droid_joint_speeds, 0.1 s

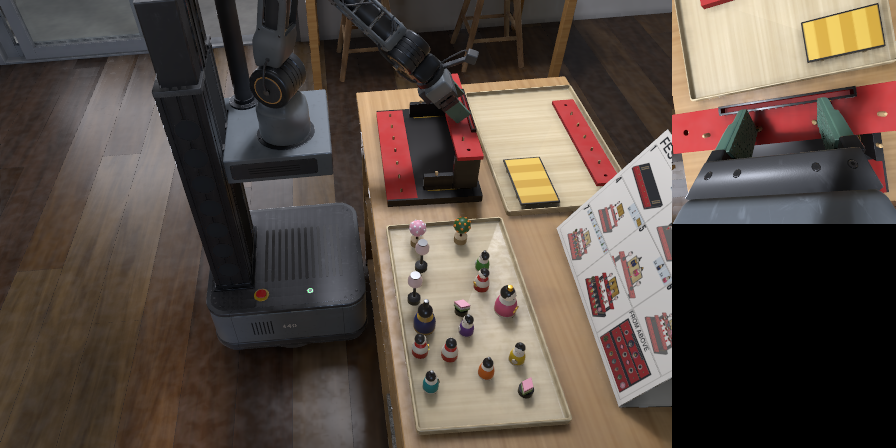R joints 26 3 125 46 21 -63, 485 -157 150, 64 -3 -77, -3 -100 0, 75. Torso joints 349. Base. Camera 170 -1308 962, 0 70 -72, 100 -6 -6

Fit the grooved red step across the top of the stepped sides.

[0.00, 0.04, 0.02, 0.12, -0.05, -0.12, 0.29, 0.000, 0.000, 0.000, 0.00]
